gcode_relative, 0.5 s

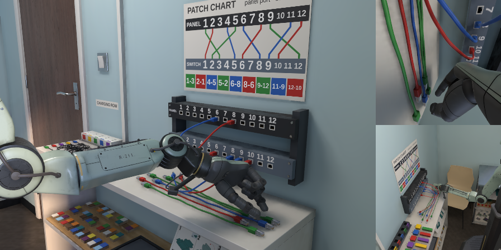R 514 491 43, 80 -16 -58, 22 97 4, 8, tips 19 37 148, 21 76 150, 8 52 90, -13 48 80. Base. Camera 698 -254 411, -45 87 -20, 89 45 0

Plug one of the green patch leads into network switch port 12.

G91 G1 X-3.3 Y25.8 Z-8.7 A1.4 B-2.1 C-1.4 S8.0
